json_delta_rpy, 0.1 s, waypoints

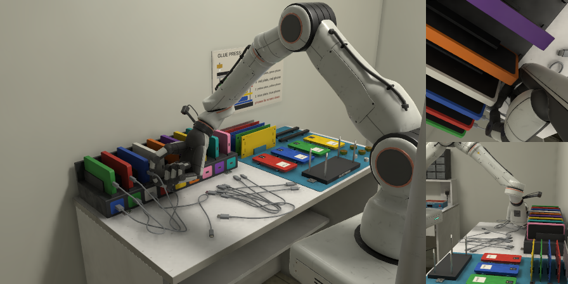R 670 262 95, -6 99 -14, -3 -14 -99, 0, tips 27 52 155, 27 78 157, 9 64 89, -15 61 80, -31 59 72. Base. Camera -317 684 572, 79 -51 -34, -55 -84 -2

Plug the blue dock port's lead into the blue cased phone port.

{"arm": {"position": {"x": 2.5, "y": -0.3, "z": 0.3}, "thumb": {"thumb_x": 4.5, "thumb_y": 28.4, "thumb_z": -16.8}, "index": {"index_x": 5.1, "index_y": -25.4, "index_z": -18.6}, "middle": {"middle_x": 0.0, "middle_y": -0.2, "middle_z": 0.0}, "ring": {"ring_x": -0.3, "ring_y": 0.5, "ring_z": -0.3}, "little": {"little_x": 1.2, "little_y": -0.9, "little_z": 1.2}}, "base": {"forward": 0.6, "left": -0.7, "turn_left": 0.0}}
